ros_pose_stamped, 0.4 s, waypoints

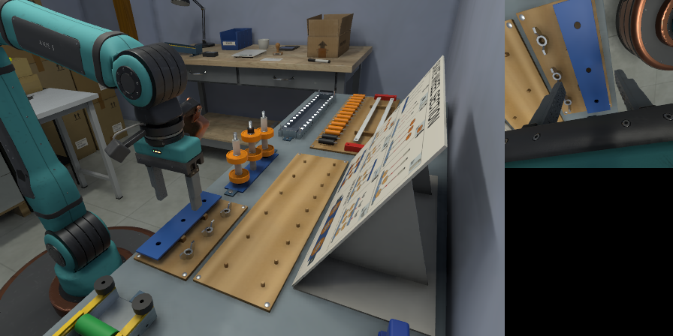R 514 -34 68, 0 0 -100, -100 3 0, 71. Camera 869 -404 397, -41 77 -49, 90 43 -6
pose: {position: {x: 0.5137, y: -0.0340, z: 0.0675}, orientation: {x: -0.696, y: 0.718, z: 0.001, w: 0.001}}
gripper: {position: 0.0711}

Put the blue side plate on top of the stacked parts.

pose: {position: {x: 0.5145, y: -0.0336, z: 0.0196}, orientation: {x: -0.696, y: 0.718, z: 0.001, w: 0.001}}
gripper: {position: 0.0641}
